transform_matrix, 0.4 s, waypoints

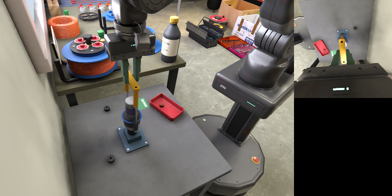R 599 -148 970, 0 0 -100, 97 -24 0, 18. Base. Camera 818 179 1265, -47 -55 -69, -78 62 4
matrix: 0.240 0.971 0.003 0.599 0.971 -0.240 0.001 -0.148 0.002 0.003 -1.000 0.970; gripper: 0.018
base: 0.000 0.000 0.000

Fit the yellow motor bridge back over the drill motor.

matrix: 0.239 0.971 0.004 0.598 0.971 -0.239 0.001 -0.149 0.002 0.004 -1.000 0.947; gripper: 0.000
